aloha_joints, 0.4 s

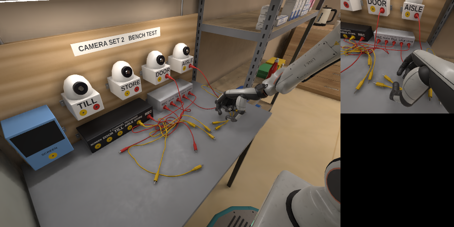R joints 50 15 127 58 50 -97, 486 -215 831, 10 44 -89, 97 -23 -1, 12, tips 24 42 154, 24 91 157, 9 61 106, -14 57 94, -30 56 85. Torso joints 438. Base. Camera 240 401 1344, 55 -55 -63, -71 -71 0
[0.867, 0.269, 2.220, 1.009, 0.867, -1.699, 0.09, 0.024, 0.042, 0.154, 0.024, 0.091, 0.157, 0.009, 0.061, 0.106, -0.014, 0.057, 0.094, -0.030, 0.056, 0.085, 0.438, 0.000, 0.000, 0.000]

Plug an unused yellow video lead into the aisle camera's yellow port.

[0.832, 0.287, 2.249, 1.105, 0.811, -1.745, 0.09, 0.024, 0.043, 0.155, 0.024, 0.091, 0.157, 0.009, 0.061, 0.106, -0.014, 0.057, 0.093, -0.030, 0.056, 0.085, 0.438, 0.000, 0.000, 0.000]
